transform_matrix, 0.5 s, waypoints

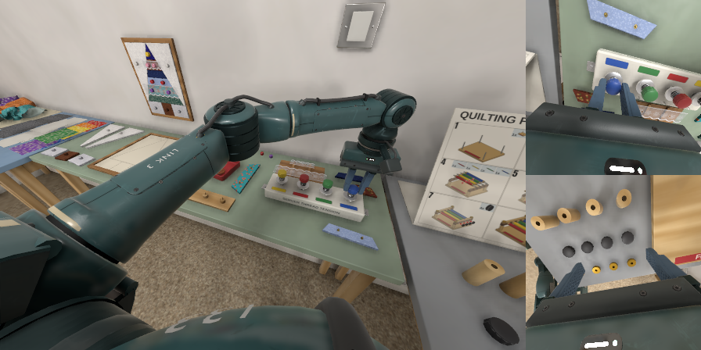R 314 -475 141, 0 0 -100, 0 -100 0, 110. L 515 -78 81, 0 0 -100, -1 100 0, 26. Base. Head 21 40. Camera 109 30 406, 72 27 -64, 35 -94 0
right matrix: 1.000 -0.001 0.000 0.314 -0.001 -1.000 -0.001 -0.475 0.000 0.001 -1.000 0.141; gripper: 0.110
left matrix: -1.000 -0.014 0.000 0.515 -0.014 1.000 0.001 -0.078 0.000 0.001 -1.000 0.081; gripper: 0.026
base: 0.000 0.000 0.000
head: 0.359 0.690

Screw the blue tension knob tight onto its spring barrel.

right matrix: 1.000 -0.001 0.002 0.313 -0.001 -1.000 -0.001 -0.474 0.002 0.001 -1.000 0.142
left matrix: -0.995 0.099 0.000 0.514 0.099 0.995 0.001 -0.079 0.000 0.001 -1.000 0.081; gripper: 0.016
